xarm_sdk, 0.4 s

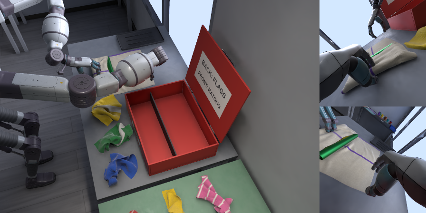R 911 -73 73, 0 1 -100, 0 100 1, 70, tips 21 13 153, 30 103 155, 6 103 155. L 588 58 36, 32 1 -95, -95 0 -32, 40, tips 22 -28 153, 30 -88 154, 6 -89 155. Base. Camera 587 -1238 1254, 20 59 -78, 95 -32 0
right.set_servo_cartesian([910.8, -73.2, 72.9, 179.3, 0.2, -179.9])
right.set_gripper_position(500)
right.move_thumb(21.3, 12.6, 153.4)
right.move_index(29.7, 103.1, 154.7)
right.move_middle(5.7, 102.9, 154.6)
left.set_servo_cartesian([587.9, 58.1, 35.9, -161.3, 0.3, -89.9])
left.set_gripper_position(288)
left.move_thumb(21.6, -28.2, 153.0)
left.move_index(29.7, -88.5, 154.4)
left.move_middle(6.1, -89.2, 154.5)
base.move(0.0, 0.0, 0.0)

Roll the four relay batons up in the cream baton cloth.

right.set_servo_cartesian([911.0, -73.1, 72.6, 179.3, 0.1, -179.9])
right.set_gripper_position(501)
right.move_thumb(21.5, 12.4, 153.3)
right.move_index(29.6, 102.9, 154.7)
right.move_middle(5.7, 102.6, 154.6)
left.set_servo_cartesian([587.9, 58.2, 31.6, -160.6, 0.5, -89.9])
left.set_gripper_position(267)
left.move_thumb(21.6, -29.5, 153.0)
left.move_index(29.7, -86.7, 154.4)
left.move_middle(6.1, -86.8, 154.5)
base.move(0.1, 0.0, 0.0)
